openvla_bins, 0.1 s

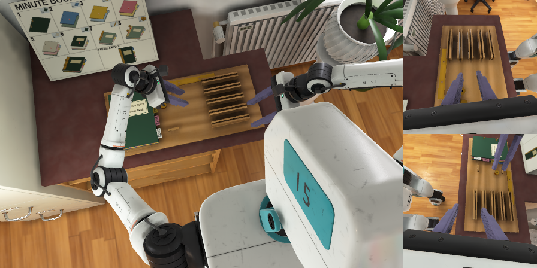R 166 -66 994, -50 28 82, -13 -96 25, 62. L -67 -125 1085, 55 15 82, 30 88 -36, 37. Base. Camera 1913, 0 -26 -96

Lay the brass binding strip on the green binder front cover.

137 123 126 141 134 123 130 132 112 137 128 118 136 74 128 128 128
